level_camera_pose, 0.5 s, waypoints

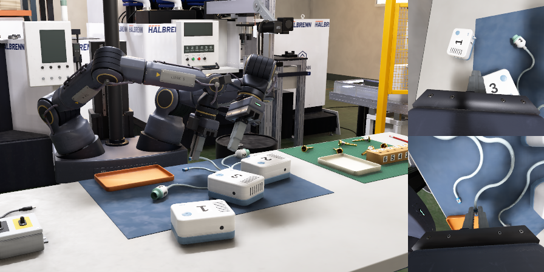R -31 402 1401, -27 95 -14, 48 0 -88, 9. L 73 309 1163, -34 82 -47, -43 31 85, 0. Camera 466, 0 24 97, 100 0 0
R492600600473595486548500412009 L518577541466582453457531585000

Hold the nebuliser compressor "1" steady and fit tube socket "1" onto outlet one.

R491596589480597484569502428000 L519586529466580451452530582000
